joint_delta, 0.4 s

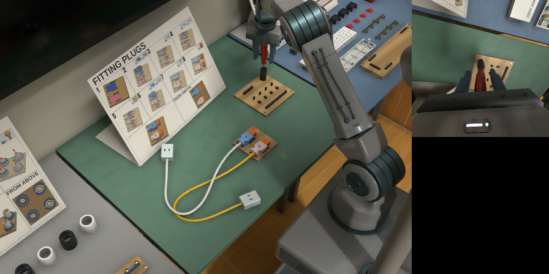R joints 9 43 -29 81 21 64 34, 578 -266 862, -4 1 -100, -97 -24 4, 44. Torso joints 412. Base. Camera -127 784 1932, 44 -48 -76, -75 -66 -2

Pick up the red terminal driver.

R500500500500500500500488 B500500500
